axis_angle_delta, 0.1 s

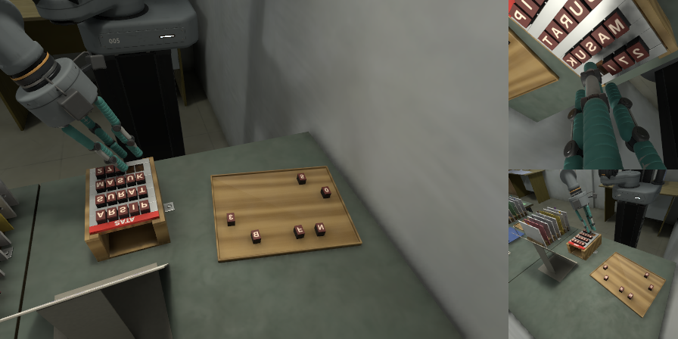R 492 -40 125, 1 39 -92, -2 -92 -39, 31. Camera 1000 28 562, -65 27 -71, 34 94 5

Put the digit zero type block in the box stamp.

position: 1.4 4.4 0.8; rotation: -0.05 0.08 -1.00 0.4
